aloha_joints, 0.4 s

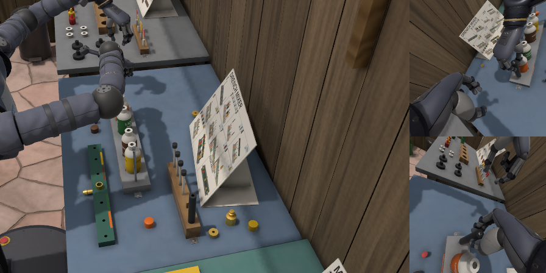R joints 94 -7 -94 77 -101 52 -149, 478 246 158, -3 2 -100, 50 87 0, 12, tips 16 29 125, 25 57 126, 6 56 126, -10 43 56, -22 42 51. L joints 55 72 -28 95 96 -85 -21, 509 406 250, 0 0 -100, -77 64 0, 35, tips 15 -22 124, 24 -72 126, 6 -72 125, -10 -40 66, -21 -39 60. Torso joints 666. Base. Camera 315 -1221 1129, 26 72 -64, 96 -29 5
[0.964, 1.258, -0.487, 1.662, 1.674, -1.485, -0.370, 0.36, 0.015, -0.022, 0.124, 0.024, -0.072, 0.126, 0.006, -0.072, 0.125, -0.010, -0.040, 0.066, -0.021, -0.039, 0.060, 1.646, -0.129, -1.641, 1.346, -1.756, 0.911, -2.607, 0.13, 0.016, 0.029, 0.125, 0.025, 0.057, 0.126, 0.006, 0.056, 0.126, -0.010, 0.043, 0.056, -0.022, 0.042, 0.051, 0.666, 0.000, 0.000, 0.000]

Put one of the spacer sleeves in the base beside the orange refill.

[0.963, 1.258, -0.485, 1.664, 1.673, -1.484, -0.369, 0.36, 0.015, -0.022, 0.124, 0.024, -0.072, 0.125, 0.006, -0.072, 0.125, -0.010, -0.040, 0.066, -0.021, -0.040, 0.059, 1.549, -0.126, -1.633, 1.346, -1.860, 0.910, -2.602, 0.00, 0.018, 0.049, 0.119, 0.021, 0.042, 0.120, 0.006, 0.049, 0.123, -0.010, 0.043, 0.056, -0.022, 0.042, 0.051, 0.666, 0.000, 0.000, 0.000]
